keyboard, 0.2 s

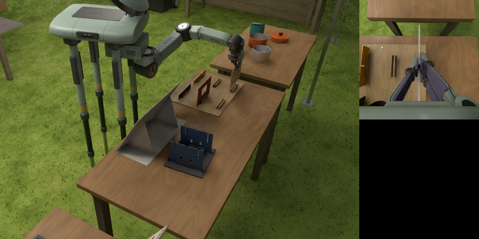R 399 1018 1921, 24 87 44, 88 0 -48, 3. Base. Camera 1183, 2 60 80, 100 -3 0

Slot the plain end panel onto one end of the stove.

> d1 x3
